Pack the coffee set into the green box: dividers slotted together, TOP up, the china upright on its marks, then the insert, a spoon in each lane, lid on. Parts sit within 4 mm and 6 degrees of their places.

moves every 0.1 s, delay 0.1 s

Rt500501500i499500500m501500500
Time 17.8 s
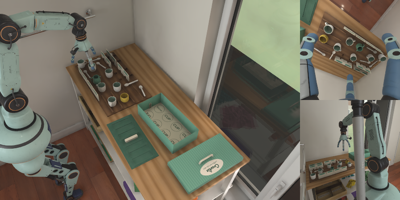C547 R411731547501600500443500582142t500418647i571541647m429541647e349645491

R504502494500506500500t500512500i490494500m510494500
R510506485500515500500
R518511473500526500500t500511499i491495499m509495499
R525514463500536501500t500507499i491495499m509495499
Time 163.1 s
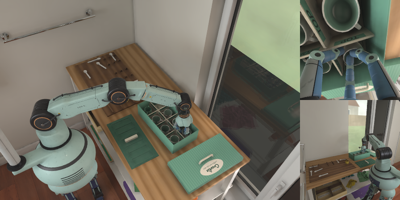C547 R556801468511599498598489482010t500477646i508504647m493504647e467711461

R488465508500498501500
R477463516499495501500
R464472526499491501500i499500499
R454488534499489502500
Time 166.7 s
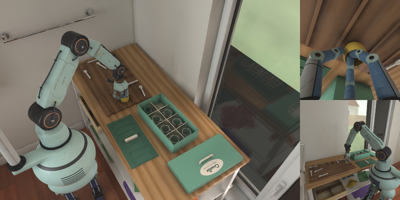C547 R459802540502600502581497558009t500477646i507504646m493504647e416673503

hold
hold
Rt500503499i495497497m506497496
Rt500510495i486492490m515492489
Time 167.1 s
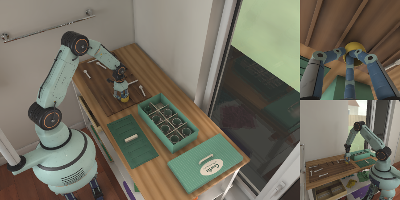C547 R459802540502600502581497558006t500480647i506503648m494504648e416673503

Rt500516491i478488482m522487482
Rt500518491i476488481m524487481
hold
R500499500t500517491
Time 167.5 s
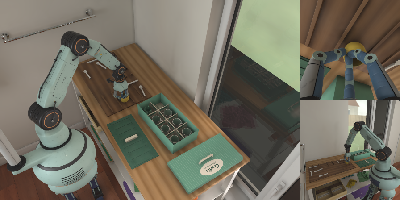C547 R459802540502600501581497558002t500482646i505500645m495500645e416673503

R500492500
R500484500
R500478500
R500477500
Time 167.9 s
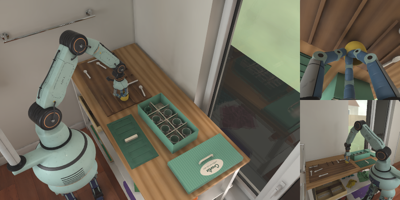C547 R459798540502600502581497558001t500483645i505499645m496500645e415671502

R500484500
hold
hold
hold
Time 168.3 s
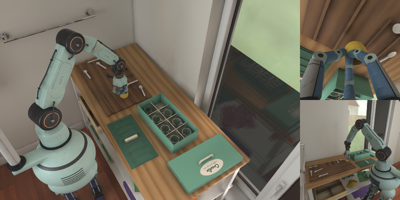C547 R459792540503600502581497558001t500483645i505499645m496500645e413667499

R507491498500497500500
R516482495500494500500
R526483492500491500500
R533488489500489500500
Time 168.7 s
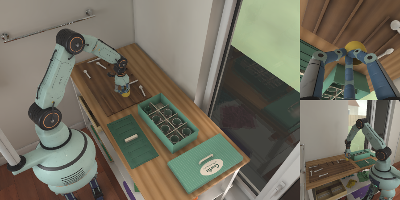C547 R464787539502600502577497563001t500483645i505499645m496500645e413666497

R536490489500487500500
R536490488500487499500
R537490488500487499500
R537489488500487499500
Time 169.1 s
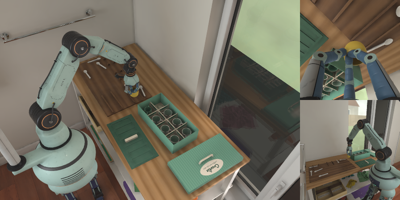C547 R479783533502600502564497577001t500483645i505499645m496500645e420667494

R536490488500487499500
R536490489500487499500
R536490489499487499500
R536490488500487499500
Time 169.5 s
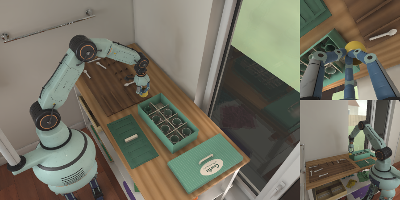C547 R495778528503600502547497588001t500483645i505499645m496500645e428670490

R537490488500487499500
R537491488500487499500
R536498489500487499500
R533506489500488499500
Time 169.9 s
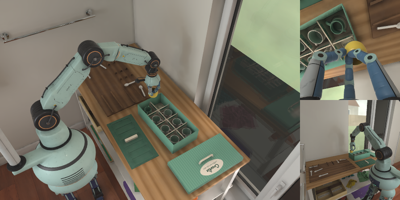C547 R511774522503600503529497596001t500483645i505499645m496500645e437676487

R524518492500492499500
R513525496500496499500
R505520499
R501511500
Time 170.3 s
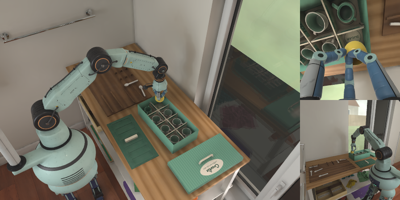C547 R520782519503600503518497598001t500483645i505499645m496500645e445684486

R499504500
hold
hold
hold
R500509501497500501500
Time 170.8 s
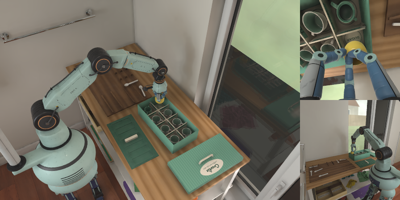C547 R520784519504600503518497598001t500483645i505499645m496500645e446686486

R501520501494500502500
R500527501495500501500
R500528501
R500524500
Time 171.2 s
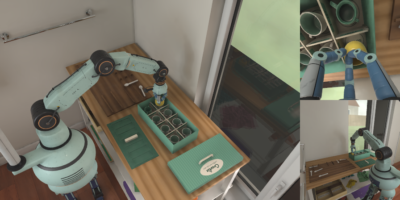C547 R520791520502600497518503598001t500483645i505499645m496500645e448692489

R500519500
R500515500
R500510500
R500506500
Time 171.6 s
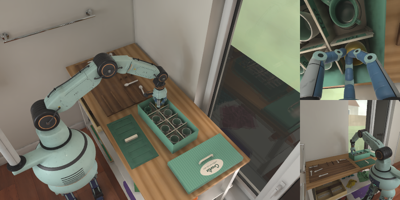C547 R521801520502600496518503598001t500483645i505499645m496500645e450696490

hold
hold
hold
Rt500492502i502505501m497504501
Rt500488503
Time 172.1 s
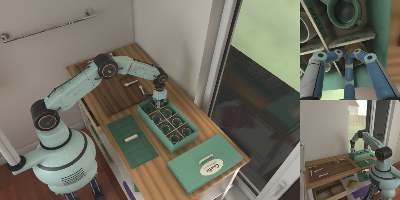C547 R521802520502600497518503598001t500483645i505499645m496500645e450697490

Rt500485504m498504501
Rt500493502
Rt500503499
Rt500511497
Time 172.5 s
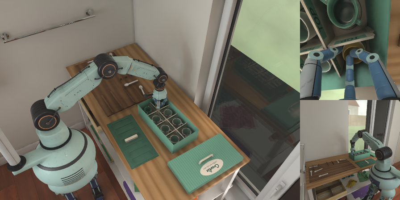C547 R521802520502600497518503598014t500471649i508504646m493504647e450697490

Rt500512497
Rt500505499i499500500
hold
Rt500498501
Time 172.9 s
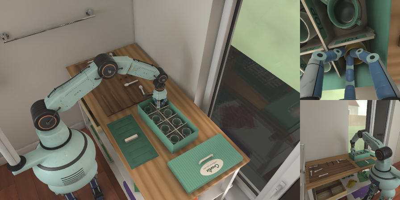C547 R521802520502600497518503598007t500482646i508504646m493504647e450697490

hold
Rt500499500
R500498500t500499500
R500489500
R499478499500499500500
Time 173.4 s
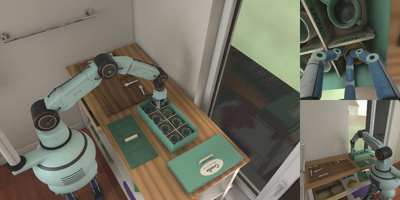C547 R521802520502600497518503598009t500479647i508504647m493504647e450697490

R496464495500498500500
R491455489500496501500
R481460477500491501500
R471474465500487501500
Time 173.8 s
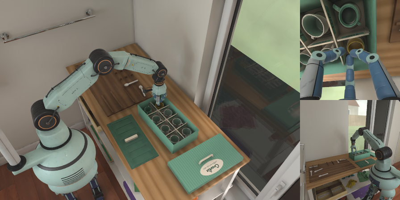C547 R519787517502600497515503599009t500479647i507504647m493504647e446687488

R466491459500485501500
R463506457500484501500
R462514455500483502500
R463517455500483502500
